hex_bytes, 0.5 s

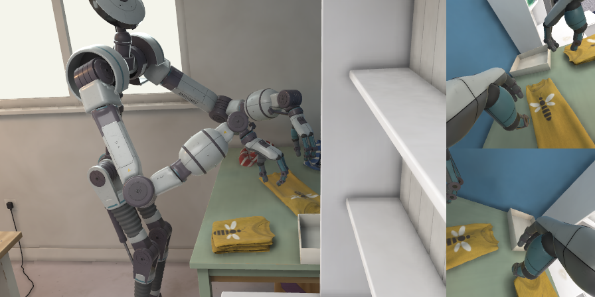R 140 731 1588, 7 100 -4, 82 -8 -57, 46, tips 21 25 153, 30 91 154, 6 91 155. L 290 725 1801, 2 100 -6, -43 7 90, 47, tips 21 -24 154, 30 -91 154, 6 -91 155. Base. Camera 1685, -2 35 94, 100 7 0

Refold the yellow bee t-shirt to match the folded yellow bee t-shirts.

8008008008008008009D58008008008008008008008008008008008008008008009BB8008008008008008008008008009046CE801
